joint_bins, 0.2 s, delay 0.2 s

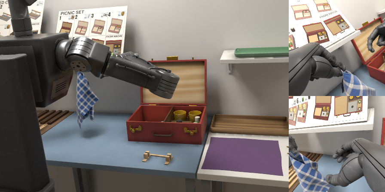R joints 36 57 -44 125 64 -39 69, 475 -80 1126, -6 82 -57, 100 9 3, 37, tips 13 14 104, 20 64 105, 5 64 105, -8 34 55, -18 33 50. L joints 28 33 -28 134 35 -70 41, 478 53 1150, 25 -47 -85, -87 28 -41, 0, tips 12 -36 105, 22 -39 104, 5 -37 105, -9 -36 47, -18 -35 43. Torso joints 840. Base. Camera -894 -763 1468, 90 32 -29, 31 -95 -8

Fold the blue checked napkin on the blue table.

128 128 128 128 128 128 128 118 128 128 128 128 128 128 128 128 128 128 128 128 128 128 128 128 128 128 128 128 128 128 0 128 128 128 128 128 128 128 128 128 128 128 128 128 128 128 128 128 128 128
